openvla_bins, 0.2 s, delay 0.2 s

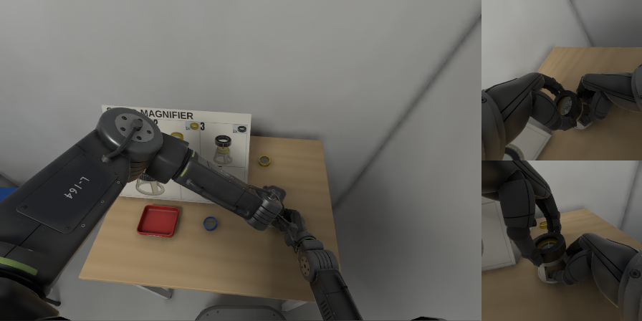R 110 178 730, -66 5 75, 52 -70 50, 9, tips 13 23 105, 13 54 105, 5 36 62, -8 34 56, -18 33 50. L 100 141 695, 1 59 81, -45 73 -52, 51, tips 13 -8 104, 20 -71 105, 6 -71 105, -8 -36 47, -18 -35 42. Base. Head 0 54. Camera 708, 0 -59 -81

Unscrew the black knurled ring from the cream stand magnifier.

128 128 128 128 128 128 32 128 128 128 128 128 128 128 128 128 128 128 128 128 128 128 128 128 128 129 116 111 112 128 127 128 128 128 128 128 128 128 128 128 128 128 128 128 128 128 128 128 128
